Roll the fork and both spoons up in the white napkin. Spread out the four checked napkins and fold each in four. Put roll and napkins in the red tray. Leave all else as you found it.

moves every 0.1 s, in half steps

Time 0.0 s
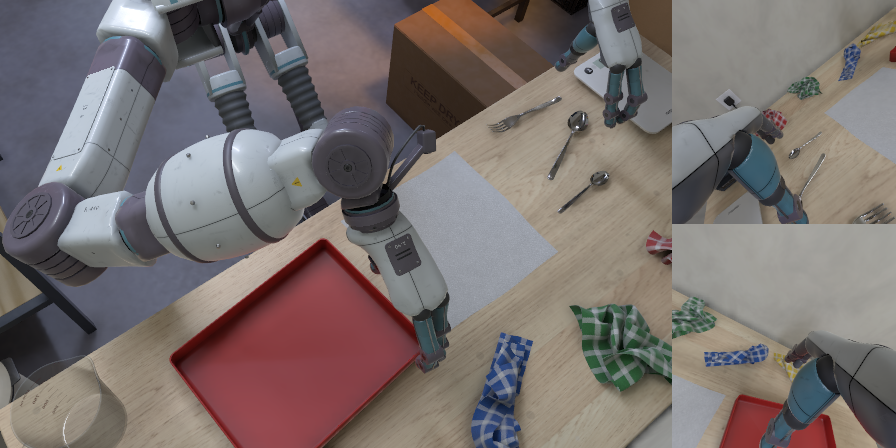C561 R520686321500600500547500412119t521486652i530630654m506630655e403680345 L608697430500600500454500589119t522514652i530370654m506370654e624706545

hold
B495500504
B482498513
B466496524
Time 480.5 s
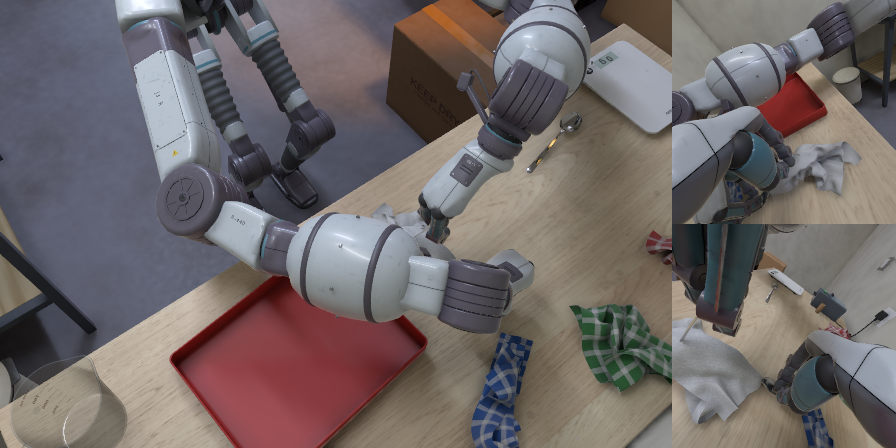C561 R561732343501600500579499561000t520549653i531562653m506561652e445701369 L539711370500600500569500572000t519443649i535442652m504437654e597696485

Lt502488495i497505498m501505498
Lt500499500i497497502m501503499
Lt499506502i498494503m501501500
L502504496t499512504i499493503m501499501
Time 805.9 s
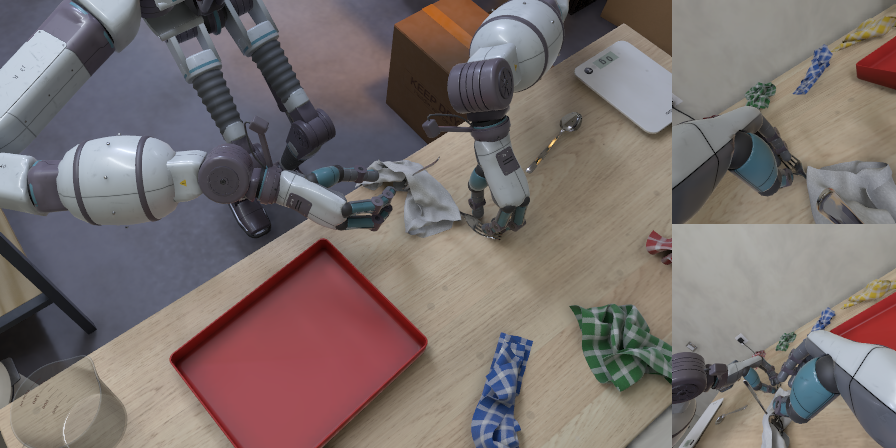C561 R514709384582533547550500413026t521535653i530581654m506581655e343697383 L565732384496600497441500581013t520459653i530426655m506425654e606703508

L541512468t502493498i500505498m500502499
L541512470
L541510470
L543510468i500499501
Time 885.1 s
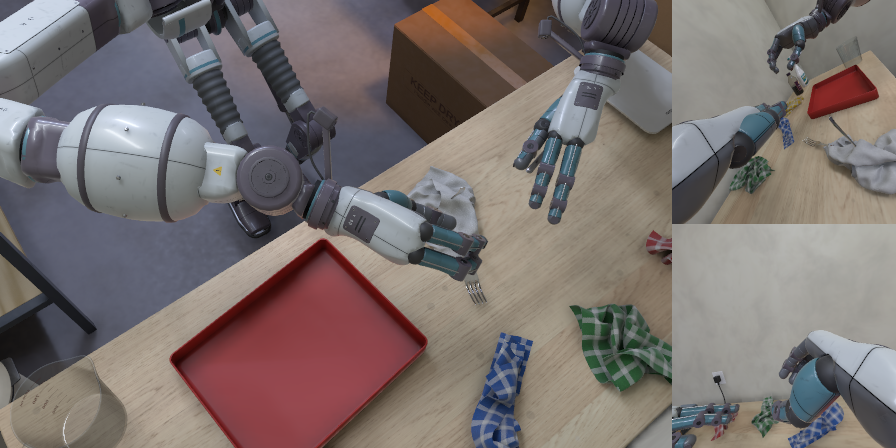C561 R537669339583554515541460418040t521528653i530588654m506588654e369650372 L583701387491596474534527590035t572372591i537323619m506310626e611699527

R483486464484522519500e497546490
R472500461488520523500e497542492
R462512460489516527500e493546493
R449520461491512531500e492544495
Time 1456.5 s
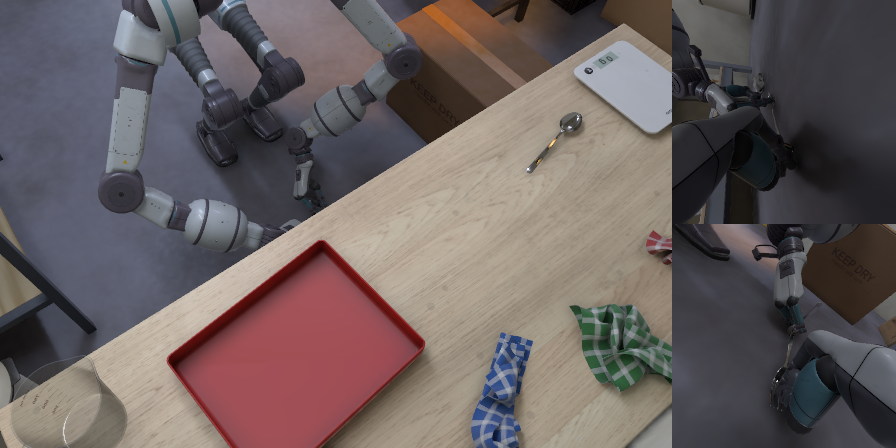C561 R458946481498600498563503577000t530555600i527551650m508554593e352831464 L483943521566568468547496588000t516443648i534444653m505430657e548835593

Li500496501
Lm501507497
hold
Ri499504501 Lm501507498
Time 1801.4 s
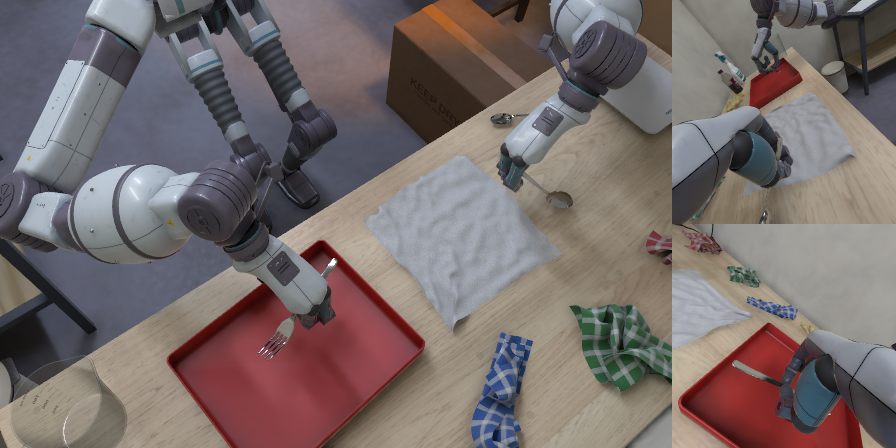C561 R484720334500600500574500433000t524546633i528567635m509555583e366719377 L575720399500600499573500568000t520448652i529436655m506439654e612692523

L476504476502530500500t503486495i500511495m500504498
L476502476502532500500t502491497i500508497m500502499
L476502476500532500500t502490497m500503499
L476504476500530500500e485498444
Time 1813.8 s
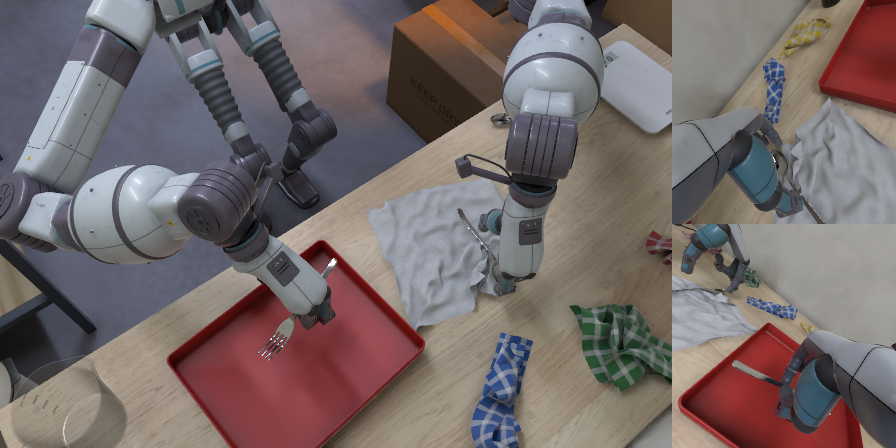C561 R483720334500600500574500433000t524546633i528567635m509555583e366719377 L563722359495595531482468593059t523496653i522387654m508446593e593680475

L495508512488500499500t500502500
L495508512490500499500t498501500
L497508510492500499500
L497506508494500499500
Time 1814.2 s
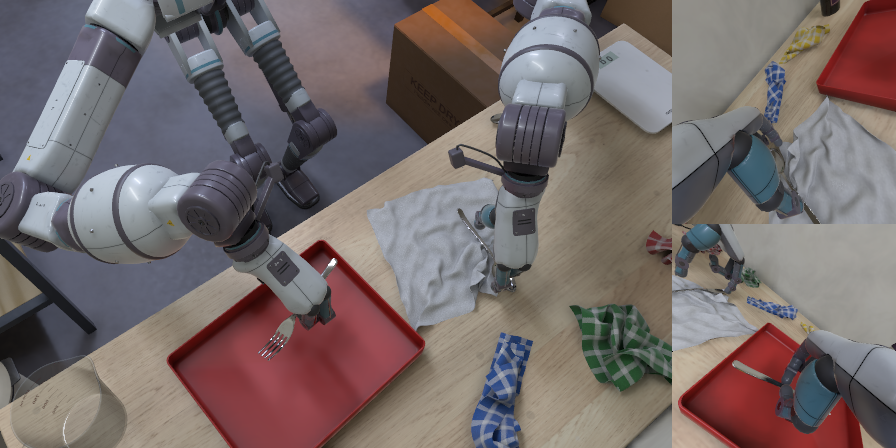C561 R484721334500600500574500433000t524546633i528567635m509555583e366719377 L562724361496597524481475595060t521497653i522387654m508446593e597682480

L497504506494500499500
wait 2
L500500500
hold
L500502500
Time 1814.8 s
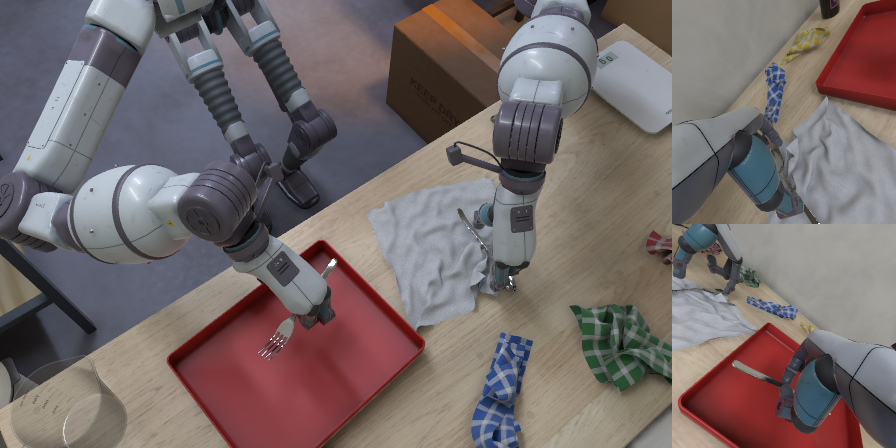C561 R483721334500600500574500433000t524546633i528567635m509555583e366719377 L561724362496597522481477596060t521497653i522387654m508446593e598683482

L500510498
L498518498
L498516498
hold
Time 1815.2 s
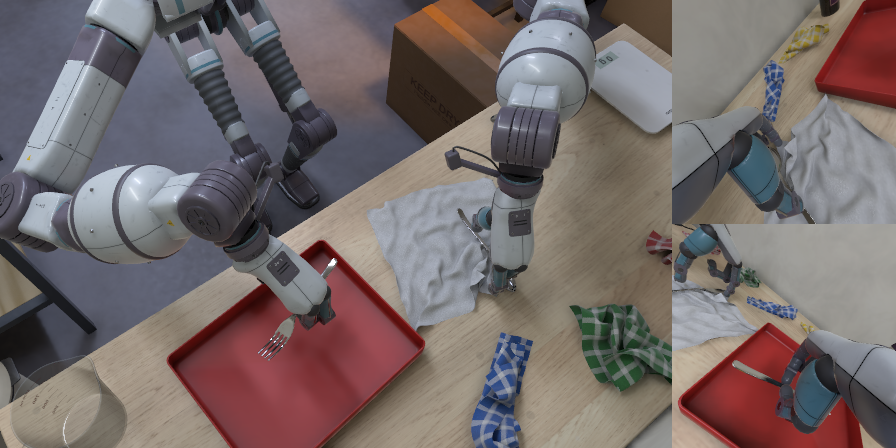C561 R484721334500600500574500433000t524546633i528567635m509555583e366719377 L561727362496597523481477596060t521497653i522387654m508446593e598684482

hold
hold
L500502500
L500504500
L500508500
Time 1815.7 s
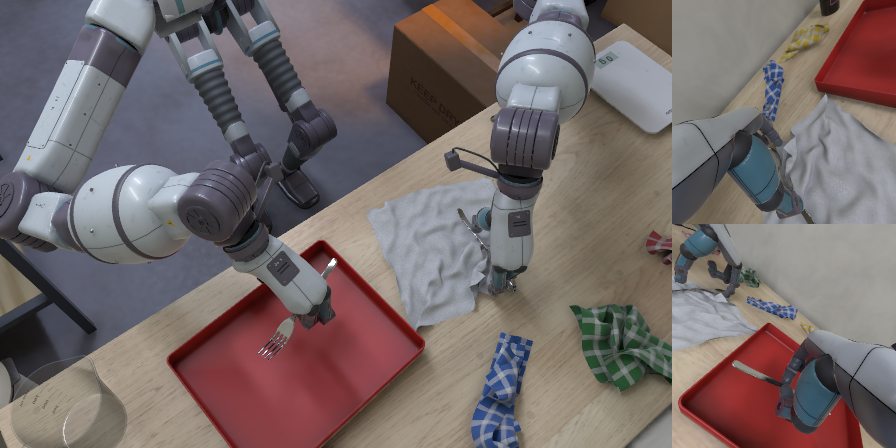C561 R484720334500600500574500433000t524546633i528567635m509555583e366719377 L561727361496597522481477596060t521497653i522387654m508446593e598684482

L498510500
L498512500
L498512500
L500512502
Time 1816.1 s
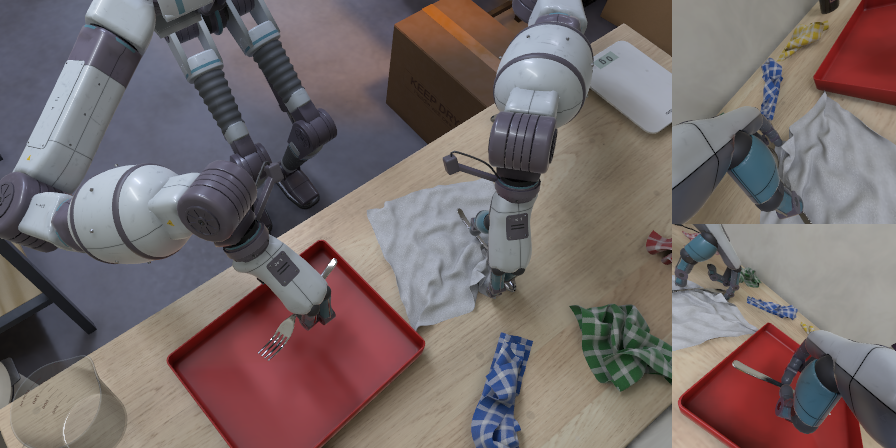C561 R484721334500600500574500433000t524546633i528567635m509555583e366719377 L561730361496597522481477596060t521497653i522387654m508446593e598686482

L500508502498500500500
L500500500500500500500
hold
hold
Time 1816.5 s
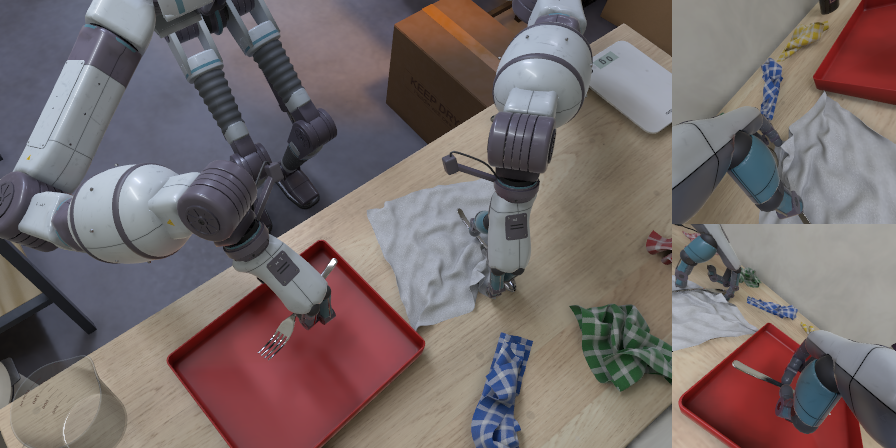C561 R484720334500600500574500433000t524546633i528567635m509555583e366719377 L561730361496597522481478596060t521497653i522387654m508446593e598686482

hold
hold
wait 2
L505502494
L509502491
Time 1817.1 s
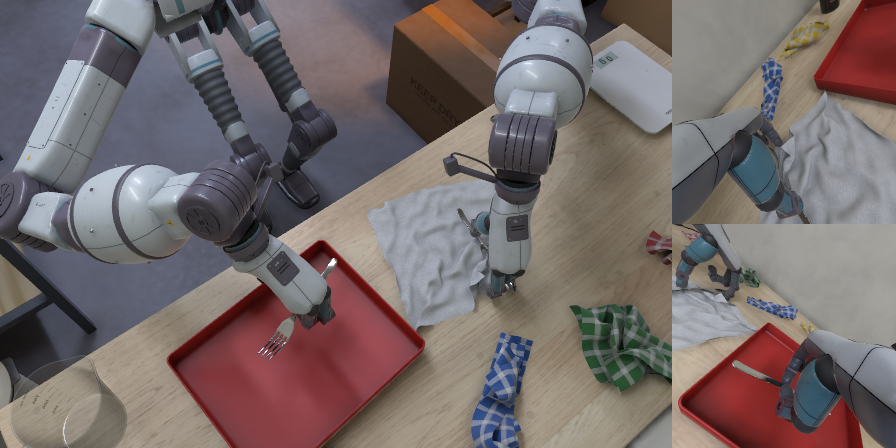C561 R483720334500600500574500433000t524546633i528567635m509555583e366719377 L561730361496597522482478596060t521497653i522388655m508446593e598686482

L511502487
L511502485i499499500
L511504485
L511504485i499498500
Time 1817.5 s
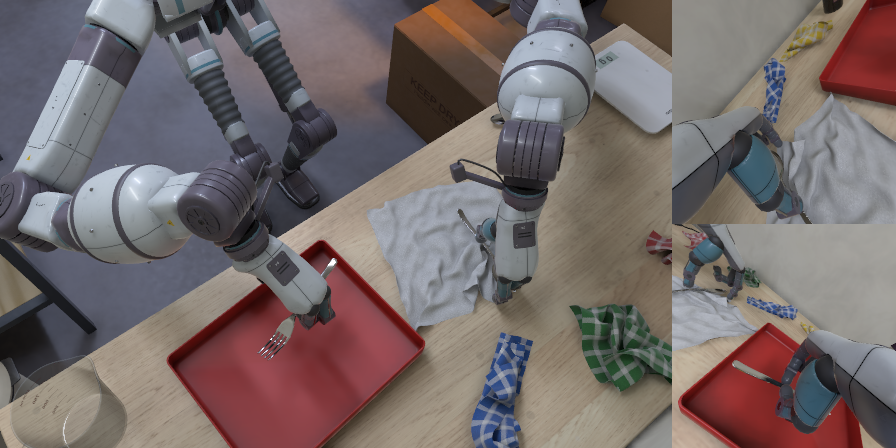C561 R483720334500600500574500433000t524546633i528567635m509555583e366719377 L564730358496597522482478596059t521497653i521389655m508446593e596686480

L513504487
L513502485i500497500
L515504485i500496500
L515504487
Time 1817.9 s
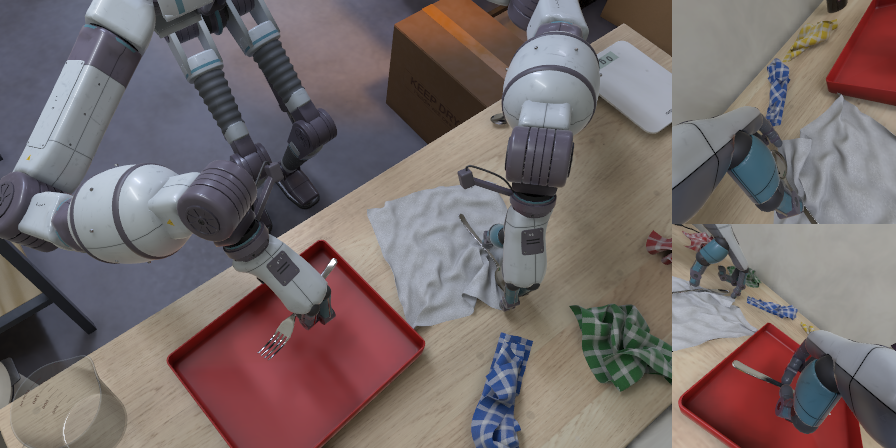C561 R483720334500600500574500433000t524546633i528567635m509555583e366719377 L566730355496597522482478596060t521497653i521388655m508446593e595686478

L515504489
L515504489
L517504492
L521504494i500498499
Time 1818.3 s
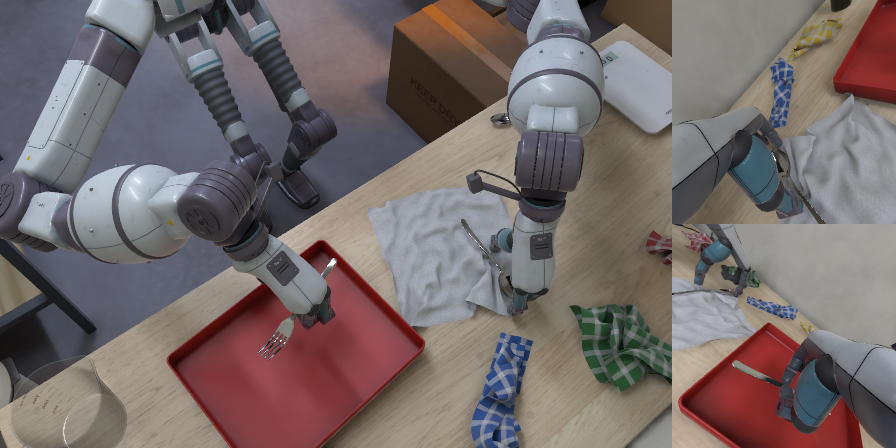C561 R483720334500600500574500433000t524546633i528567635m509555583e366719377 L569730353496598522482478596061t521497653i521387655m508446593e595686477

L520504498i500498499
L522504498
L522502502
L522504504
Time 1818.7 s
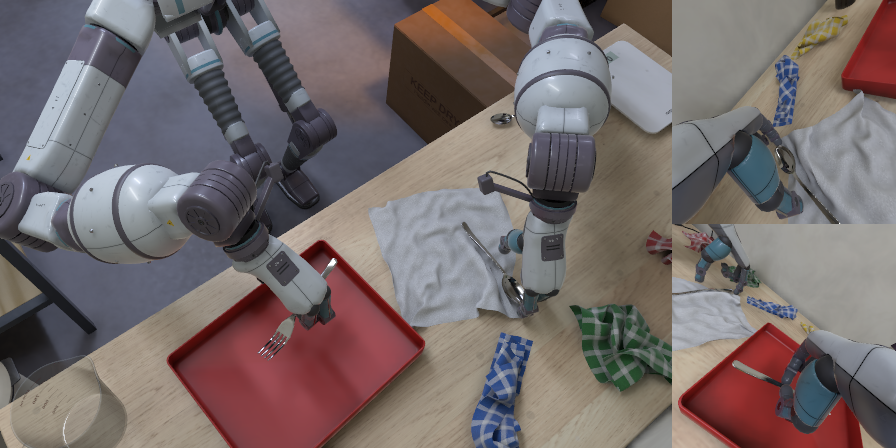C561 R483720334500600500574500433000t524546633i528567635m509555583e366719377 L573730353495597522482478596061t521497653i522385654m508446593e595686477

L522504504
L522504504i499500500
L522504506
L521504508i499501500
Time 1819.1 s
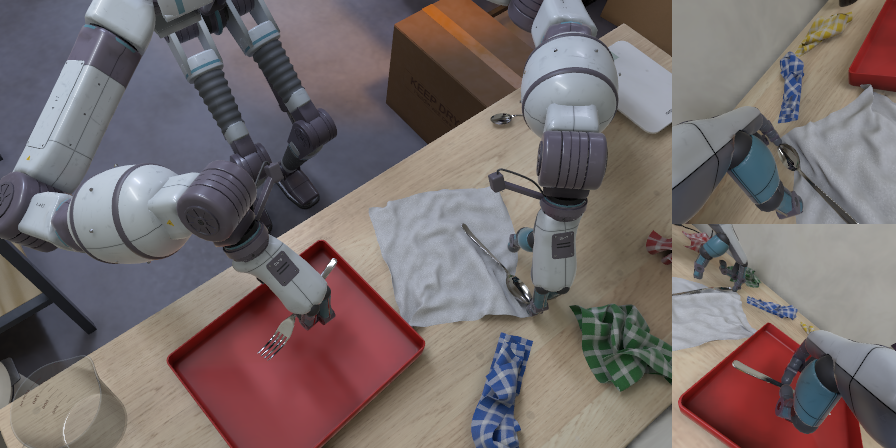C561 R483720334500600500574500433000t524546633i528567635m509555583e366719377 L577730354496598522482478596061t521497653i521385654m508446593e596687479

L521504508
L521504508
L519504508i500501500
L517504508
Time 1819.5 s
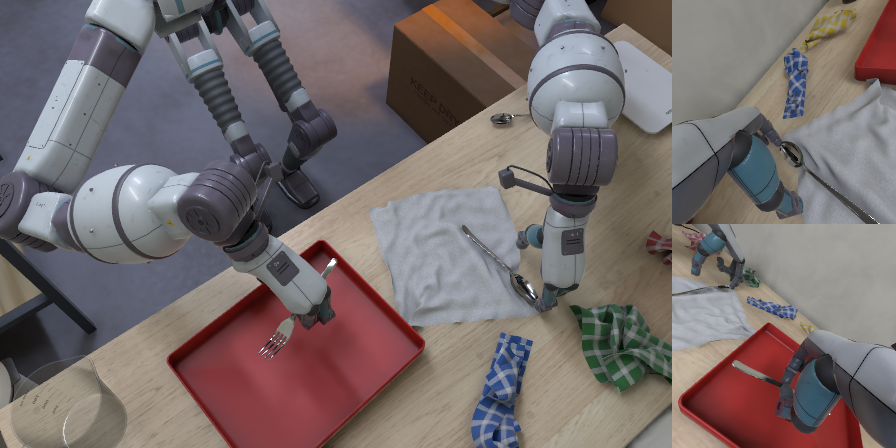C561 R483720334500600500574500433000t524546633i528567635m509555583e366719377 L581730355496598521482478596061t521497653i521386654m508446593e597687481

L517504508
L515504507
L510504505i500501501
L504504502
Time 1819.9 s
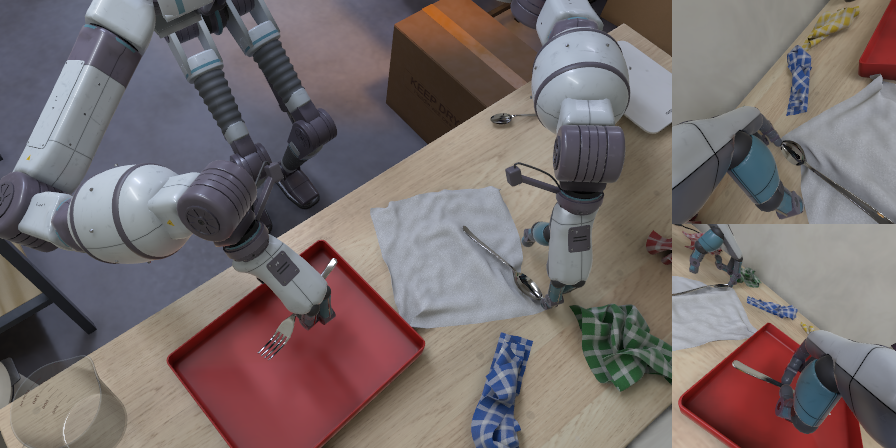C561 R483720334500600500574500433000t524546633i528567635m509555583e366719377 L584730356496598521482478596060t521497653i522387655m508446593e598687482

hold
hold
hold
L502492502500500498500t500498500
L500480502500502498500t500494500i500503499
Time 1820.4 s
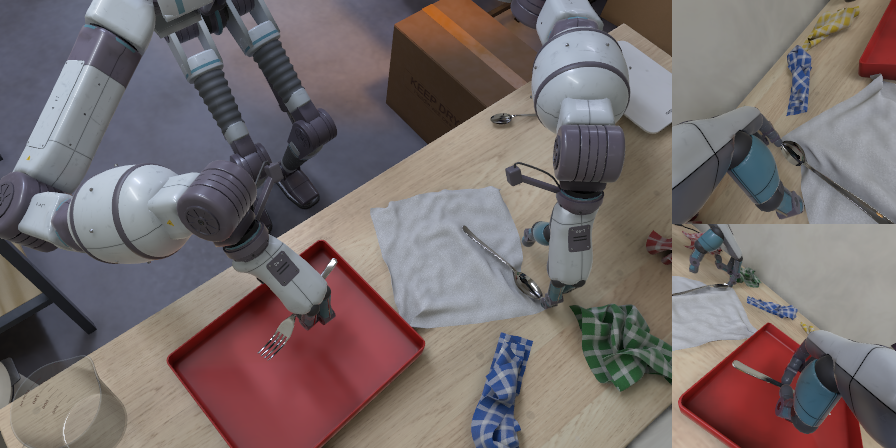C561 R483721334500600500574500433000t524546633i528567635m509555583e366719377 L584729356496598521482478596060t521497653i521387655m508446593e598687483

L500470500498504498500t500491500i500506500
L498470500496506500500t500490496i500509497
L498478502496508500500t501489489i500510492
L498486502496512500500t502490484i501510487
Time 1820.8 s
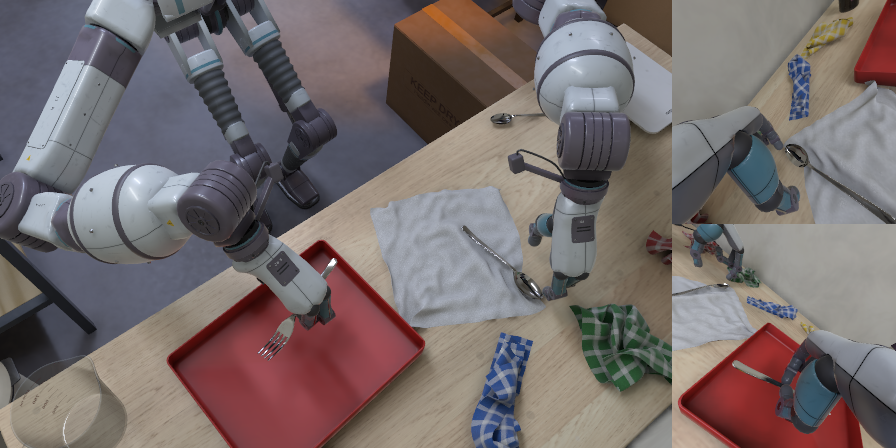C561 R483720334500600500574500433000t524546633i528567635m509555583e366719377 L583724357498598519485481597041t522484649i522399651m508446593e598685483

L498492502494516499500t502493485i503509484
L496494502494520499500t502493491i503509489
L494496503494524501500t501492496i502509495
L492496503492526501500t500490498i501509498e507504513
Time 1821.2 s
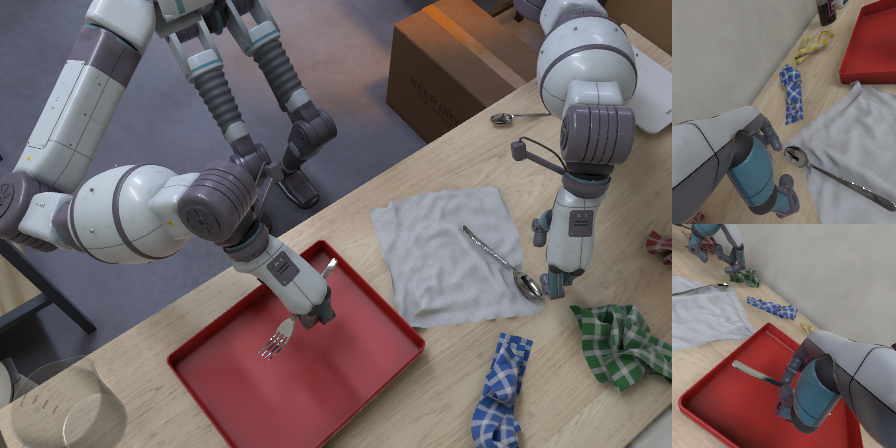C561 R484720334500600500574500433000t524546633i528567635m509555583e366719377 L583722357501599515500485599025t525474634i525411636m508446593e599687485

L494498503492528501500i501510499
L492496503494530501500i501505500
L491498505494530501500t500496500i501505500
L492498503494532501500t500500501i500501500
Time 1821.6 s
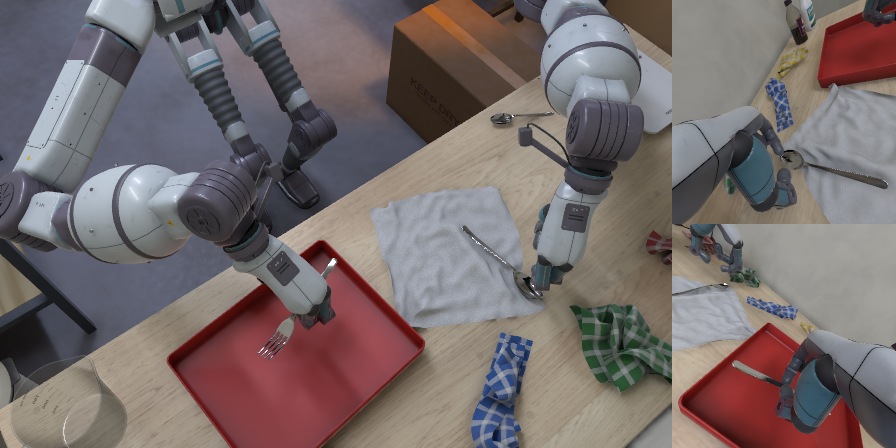C561 R483721334500600500574500433000t524546633i528567635m509555583e365718377 L581722357503600509521490597012t524466633i526420635m508446593e600689487

L492498503494530503500t501499499i501506498m500500498
L492500503496530504500t500502500i500501500m500499500
L491502505498528502500t500498500m500500501
L490504503498528502500t500498499i500501500m500500501
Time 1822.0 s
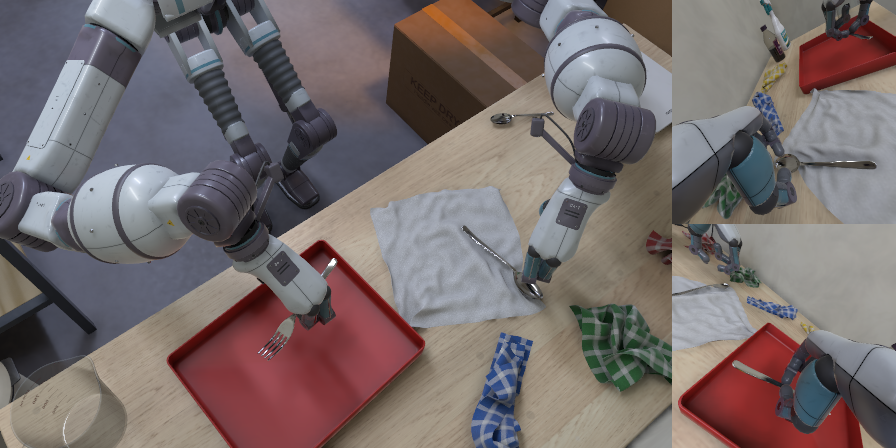C561 R484720334500600500574500433000t524546633i528567635m509555583e365718377 L579722358503600505542494591011t524466633i527423635m508446592e600691487

L487508505498530502500t500492497i501507497m500500497
L487514505498532504500t500498500i500500501m500499500e495510491
L485516505498532504500t500499500i500500501m500500501
L487518505498530502500t500501502i499496502
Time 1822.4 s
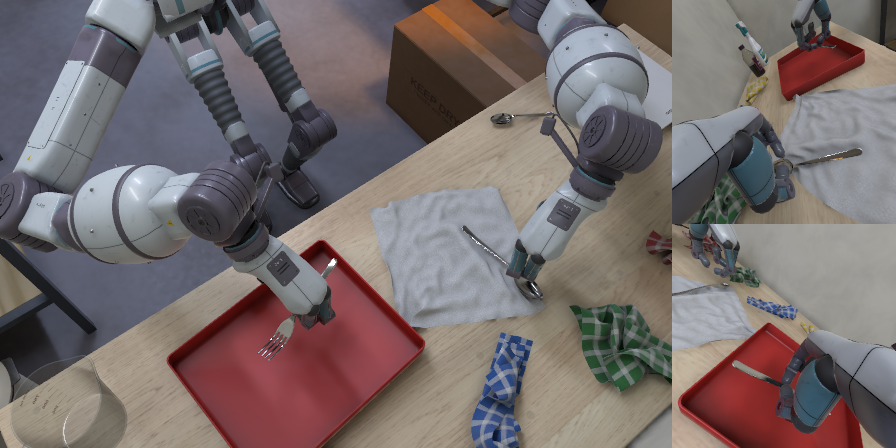C561 R484721334500600500574500433000t524546633i528567635m509555583e366719377 L576724359502600502561497579006t524461632i527425635m509445592e599694485

L487516507498528502500
L489516507500526502500
L491514505500520502500
L492512501500516502500
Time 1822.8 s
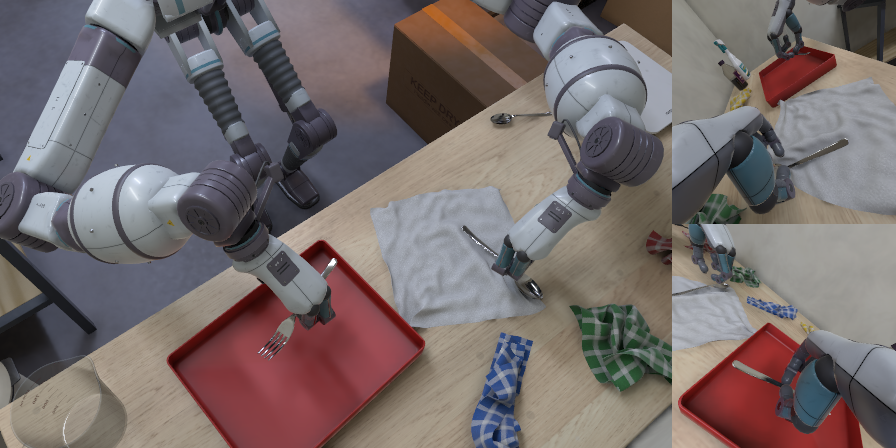C561 R483720334500600500574500433000t524546633i528567635m509555583e366719377 L574727360501600500575499566007t524462633i526423635m509446593e597697483

hold
L498502500
hold
hold
L500506502
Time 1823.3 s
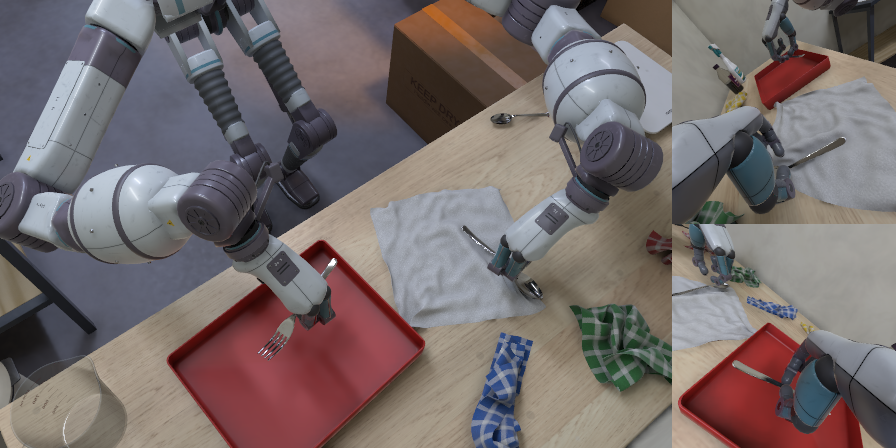C561 R484720334500600500574500433000t524546633i528567635m509555583e366719377 L573728360500600500577499563007t524462633i526423635m509446593e596698482

L498514502
L498520502
L498522500
L498520500
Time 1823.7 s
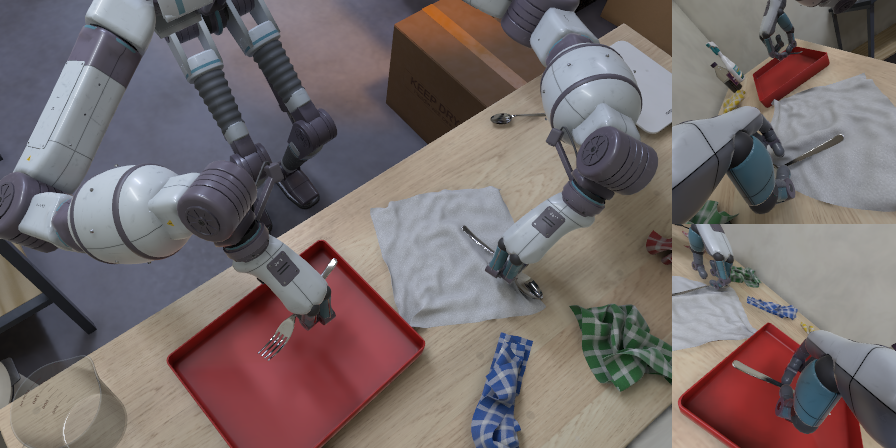C561 R484721334500600500574500433000t524546633i528567635m509555583e366719377 L573731360501600500577499563007t524462633i526423635m509446593e596700483

L498518500
L500516500
L500514500
L500512500
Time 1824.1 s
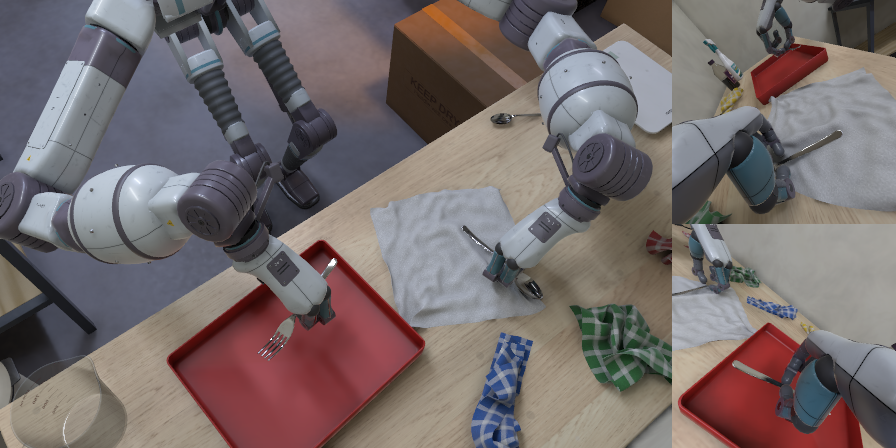C561 R484720334500600500574500433000t524546633i528567635m509555583e366719377 L573735360500600501577499563007t524462633i526423635m509446593e596702483

Rt500502500i501496498 L500508500
hold
hold
Rt499503499
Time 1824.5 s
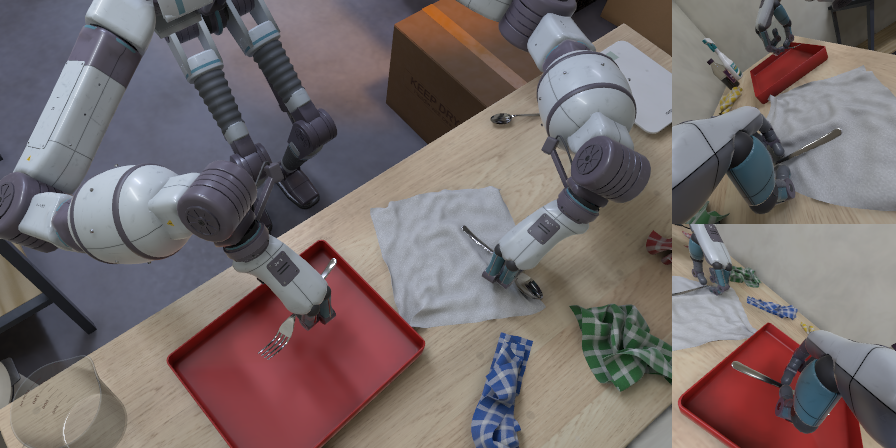C561 R484720334500600500574500433000t524546633i528566635m509555583e366719377 L573736360500600500577499563007t524462633i526423635m509446593e596702483

hold
Lt499497500i500502500
Lt500494500i501505500
Rt501504498 Lt500494500
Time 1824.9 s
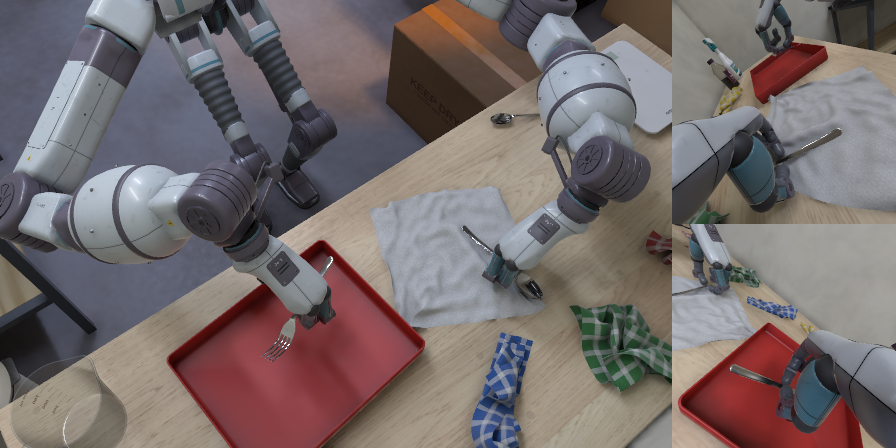C561 R484721334500600500574500433000t523546633i528566635m509555583e366719377 L573736360500600500577499563003t524459634i527425636m509446593e596702483

Li500505500
Lt500497500i500505500
Lt500497500i501505500
Lt500497500i501505500
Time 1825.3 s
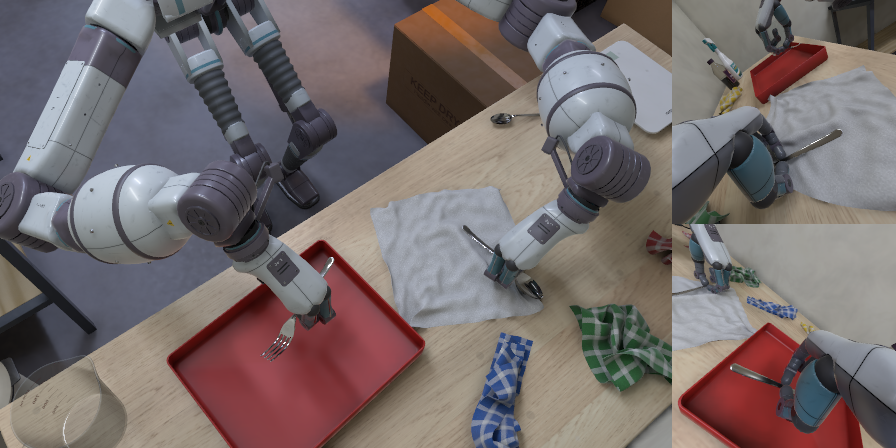C561 R484721334500600500574500433000t523546633i528566635m509555583e366719377 L573736360500600500577499563000t524455634i527430636m509446593e596702483

Lt500500499i500502499
Lt500496498i500504498m500500498
Lt501493496i501506496m500501496
Li501507497
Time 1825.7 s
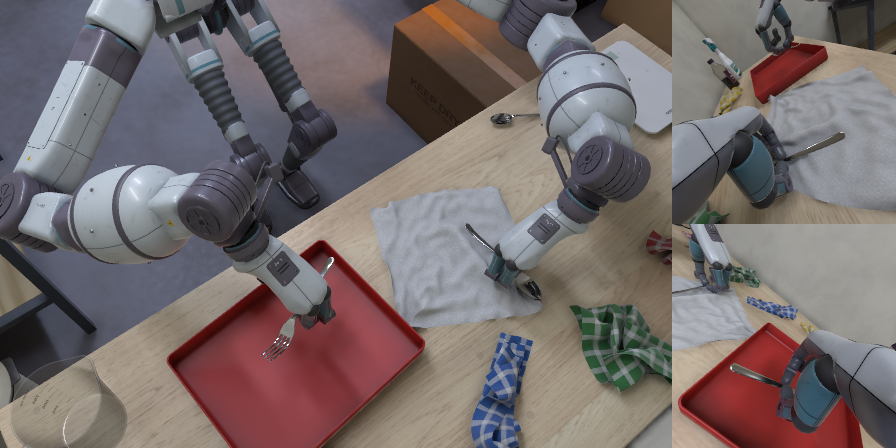C561 R484721334500600500574500433000t523546633i528566635m509555583e366719377 L573736360500600500577499563000t524454633i527432635m509446591e596702483

Lm500500496
Li501506497m500500496
Lm500500496
Lm500500496
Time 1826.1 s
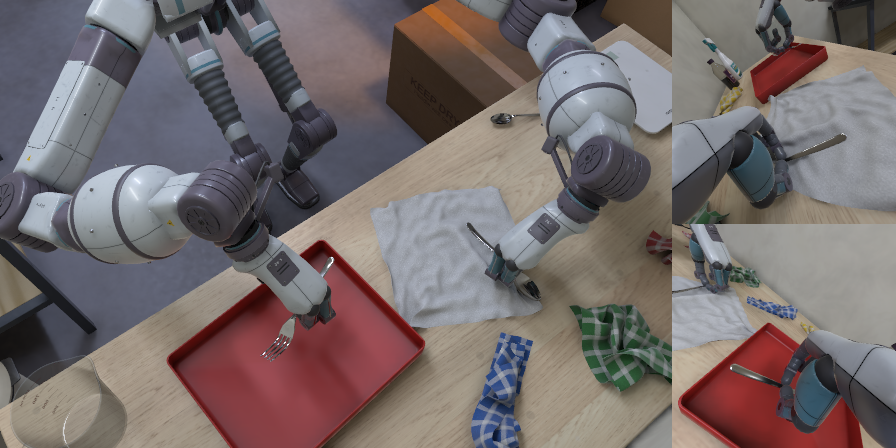C561 R483720334500600500574500433000t523546633i528566635m509555583e366719377 L573736360500600500577499563000t524453633i528433635m509446586e596702483

hold
Lm500500496
L500498500
L500492500m500499497e502488500
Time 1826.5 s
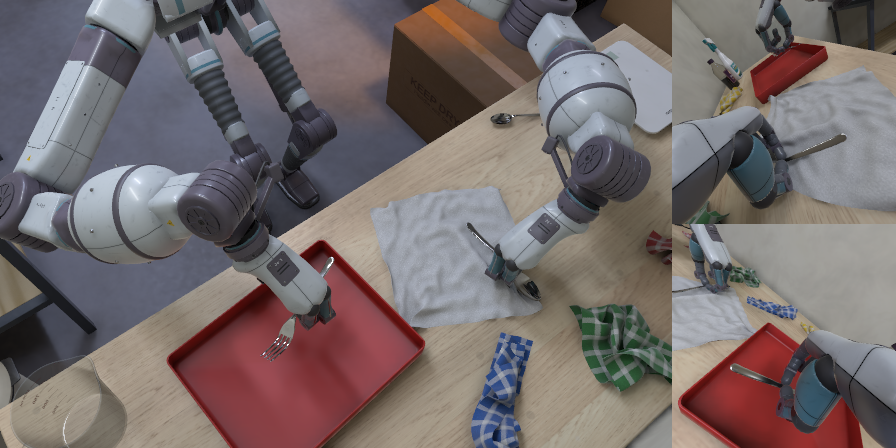C561 R483721334500600500574500433000t523546633i528566635m509555583e366719377 L573736360500600500577499563000t524453633i528433635m509446581e596702483

L500486500
L500482500t500498500i500502499
L498482500m500500502
L500482500
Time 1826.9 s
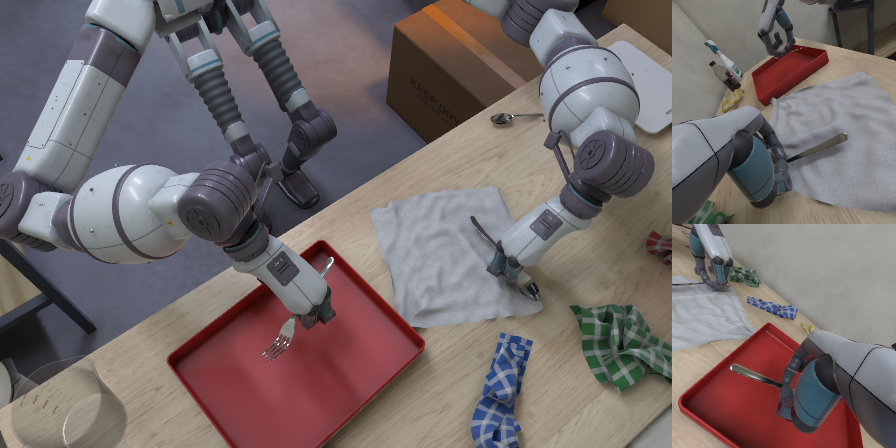C561 R484721334500600500574500433000t523546633i528566635m509555583e365718377 L573733360500600500577499563000t524452633i528435635m509445580e596700483

L500484500t500497499i500502499m500500504
L500488500
L500492500
Lm500500501
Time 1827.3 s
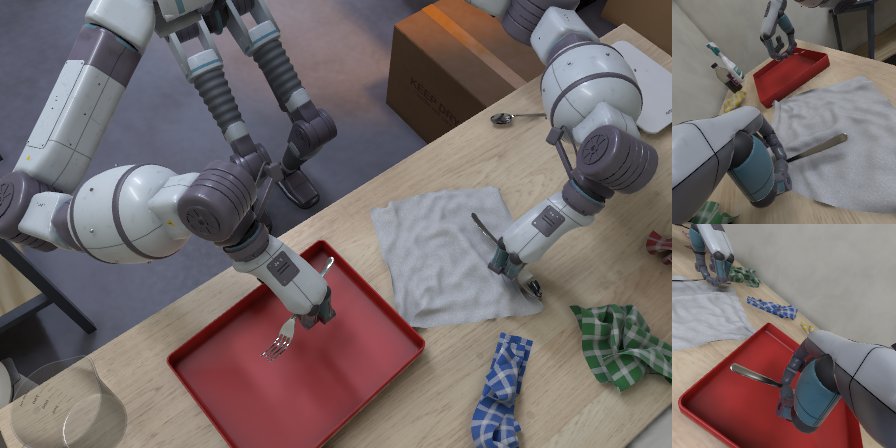C561 R483720334500600500574500433000t523546633i528566635m509555583e365718377 L573730360500600500577499563000t524452633i528434635m509445584e597699483

hold
hold
L496498502500506500500
L492494501500512500500
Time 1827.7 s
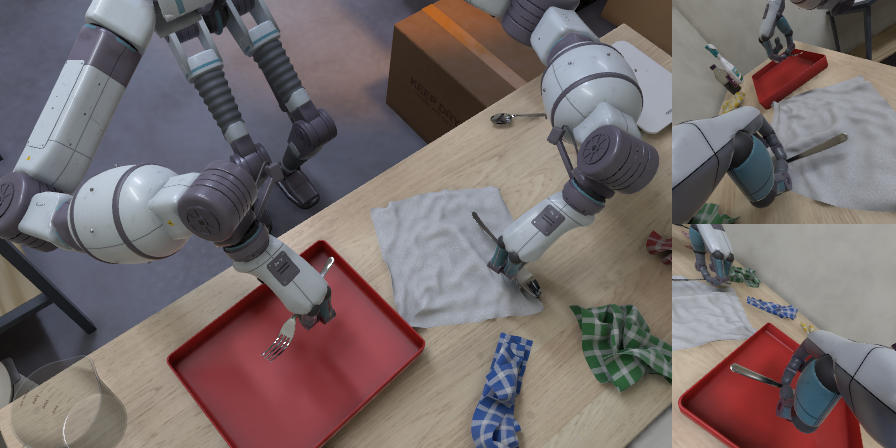C561 R484720334500600500574500433000t523546633i528566635m509555583e366718377 L572730361500600500579500561000t524452633i528434635m509445584e596698483

L488492501500518500500
Rt502504498i500497499 L486492501500522500500
L484492500502524500500
L482490500502526500500
